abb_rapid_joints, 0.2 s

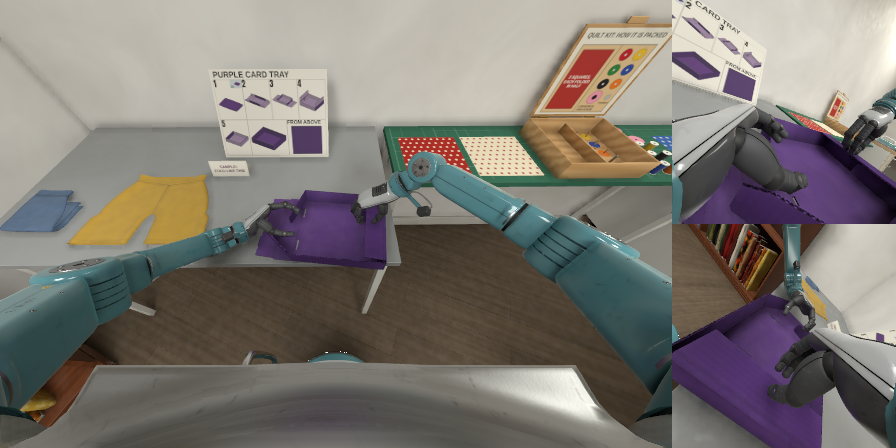R joints 58 28 -64 74 87 -60 -53, 507 -92 73, 0 3 -100, 11 99 3, 21, tips 15 28 124, 21 64 126, 4 64 126. L joints 48 33 -85 49 18 48 109, 517 131 48, -8 -96 -28, -97 13 -18, 62, tips 16 -9 124, 21 -85 126, 7 -86 125. Torso joints 355. Base. Head 0 55. Camera 123 0 600, 57 0 -82, 0 -100 0
T_ROB_R: MoveAbsJ [58.0,28.2,-64.3,74.3,87.3,-60.5,-53.0], vmax, fine, tool0;
T_ROB_R: g_MoveTo 21.5;
T_ROB_R: Set_thumb [14.7,27.8,124.0];
T_ROB_R: Set_index [21.0,64.2,125.6];
T_ROB_R: Set_middle [4.4,64.3,125.6];
T_ROB_L: MoveAbsJ [47.8,33.3,-85.0,49.1,17.9,48.1,109.1], vmax, fine, tool0;
T_ROB_L: g_MoveTo 61.5;
T_ROB_L: Set_thumb [15.6,-9.0,124.5];
T_ROB_L: Set_index [21.0,-85.3,125.7];
T_ROB_L: Set_middle [6.8,-85.7,124.8];
Set_torso [355.0];
Set_base [0.0,0.0,0.0];
Set_head [0.0,55.1];

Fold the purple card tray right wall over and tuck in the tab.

T_ROB_R: MoveAbsJ [58.1,28.0,-65.0,73.6,86.5,-61.0,-52.7], vmax, fine, tool0;
T_ROB_R: g_MoveTo 10.8;
T_ROB_R: Set_thumb [15.7,35.8,122.0];
T_ROB_R: Set_index [21.0,59.2,123.6];
T_ROB_R: Set_middle [4.4,61.3,123.6];
T_ROB_L: MoveAbsJ [48.1,33.0,-85.7,48.3,17.6,48.1,110.3], vmax, fine, tool0;
T_ROB_L: g_MoveTo 61.8;
T_ROB_L: Set_thumb [15.4,-9.5,124.6];
T_ROB_L: Set_index [20.9,-84.8,125.7];
T_ROB_L: Set_middle [4.0,-86.0,124.9];
Set_base [0.1,0.0,0.0];
